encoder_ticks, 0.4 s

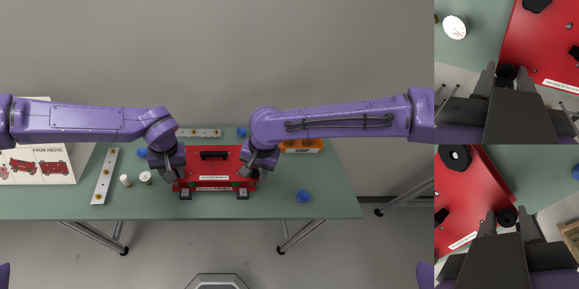R joints 120 34 54 115 -52 -76 114, 434 -112 110, 0 0 -100, -39 -92 0, 41. L joints 119 38 54 117 82 78 -126, 430 132 110, 0 0 -100, 13 -99 0, 41. Torso joints 789. Base. Head 0 52. Camera 126 0 638, 62 0 -78, 0 -100 0
3415,2432,2659,3354,1455,1186,3341,41,3405,2486,2667,3379,2980,2938,612,41,789,0,0,2048,2048,2635

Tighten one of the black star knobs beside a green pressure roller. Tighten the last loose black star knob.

3309,2487,2775,3354,1418,1076,2678,41,3382,2496,2694,3375,2958,2964,1328,41,788,0,0,2048,2046,2635
